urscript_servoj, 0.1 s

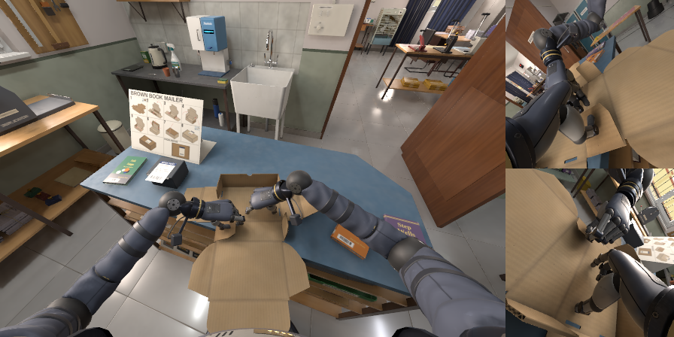R joints 38 30 -54 106 64 -68 -39, 454 -29 16, 15 1 -99, -1 100 1, 58, tips 14 -4 124, 14 94 125, 6 43 73, -10 41 64, -22 39 59. L joints 12 34 -28 112 82 -66 -54, 396 64 22, 3 -36 -93, -8 93 -36, 10, tips 17 -29 106, 18 -65 107, 6 -43 75, -10 -41 66, -22 -39 60. Torso joints 726. Base. Head 0 46. Camera 127 -1 589, 70 0 -72, 0 -100 0
servoj([0.6596, 0.5321, -0.9371, 1.8460, 1.1191, -1.1819, -0.6776]) # right
rq_move(100) # right
set_thumb([0.014, -0.004, 0.124]) # right
set_index([0.014, 0.094, 0.125]) # right
set_middle([0.006, 0.043, 0.073]) # right
set_ring([-0.010, 0.041, 0.064]) # right
set_little([-0.022, 0.039, 0.059]) # right
servoj([0.2116, 0.5938, -0.4886, 1.9507, 1.4317, -1.1444, -0.9388]) # left
rq_move(229) # left
set_thumb([0.017, -0.029, 0.106]) # left
set_index([0.018, -0.065, 0.107]) # left
set_middle([0.006, -0.043, 0.075]) # left
set_ring([-0.010, -0.041, 0.066]) # left
set_little([-0.022, -0.039, 0.060]) # left
set_torso([0.726])
set_base([0.000, 0.000, 0.0000])
set_head([-0.0008, 0.8001])

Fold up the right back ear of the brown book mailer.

servoj([0.6496, 0.5254, -0.9478, 1.8091, 1.1174, -1.1712, -0.6995]) # right
rq_move(107) # right
set_thumb([0.015, -0.002, 0.124]) # right
set_index([0.015, 0.094, 0.126]) # right
set_little([-0.021, 0.039, 0.058]) # right
servoj([0.2004, 0.5768, -0.4945, 1.9113, 1.4392, -1.1263, -0.9844]) # left
rq_move(227) # left
set_thumb([0.018, -0.029, 0.106]) # left
set_little([-0.021, -0.039, 0.060]) # left
set_torso([0.725])
set_base([0.000, 0.000, -0.0003])
